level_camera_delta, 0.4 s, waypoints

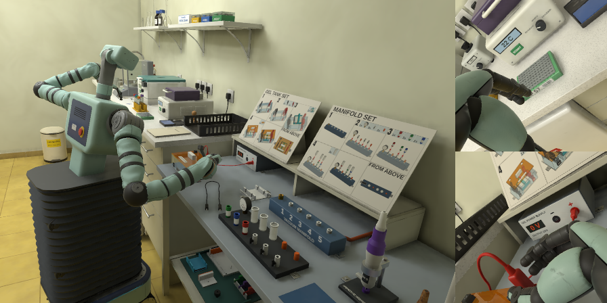R -61 492 1396, -47 15 87, 88 5 47, 24, tips 13 21 104, 18 58 106, 3 58 105. L -669 350 1935, 0 100 0, -74 0 -68, 81, tips 13 10 103, 18 -89 104, 3 -90 105. Base. Camera 596, 2 32 95, 100 -5 0

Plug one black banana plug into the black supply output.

R530515396452513477501t500500500i500500500m501500500 L500500500 B500500500
